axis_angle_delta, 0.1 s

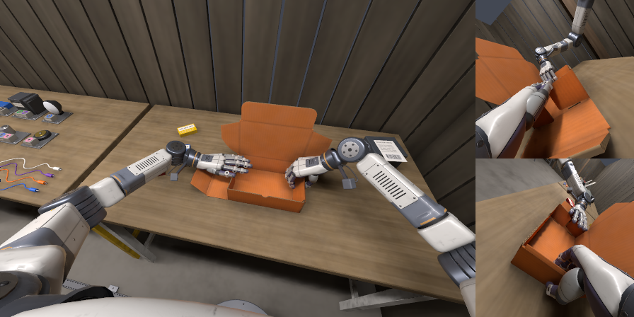R 533 -135 33, 3 1 -100, 4 100 1, 19, tips 16 29 123, 21 62 125, 4 63 125, -12 66 121, -28 90 109. L 535 117 8, -2 -59 -81, -5 81 -59, 27, tips 49 -105 75, 26 -141 101, 4 -153 102, -18 -145 97, -40 -123 86. Base. Camera 123 14 591, 66 11 -74, 17 -99 0

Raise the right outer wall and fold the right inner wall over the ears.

right position: 0.3 -0.2 -0.5; rotation: -0.15 -0.99 0.00 7.9; gripper: 0.1; thumb: 0.0 1.1 -0.2; index: -0.1 -0.9 -0.2; middle: 0.0 -0.5 -0.1; ring: 0.0 0.0 0.0; little: 0.0 0.0 0.0
left position: -0.3 0.0 -1.6; rotation: 0.39 0.92 0.03 3.1; gripper: 2.7; thumb: 0.2 0.1 0.1; index: 0.1 -0.3 -0.3; middle: 0.0 0.0 0.1; ring: 0.0 0.0 0.0; little: -0.2 0.5 0.4
base: 0.0 0.0 0.0
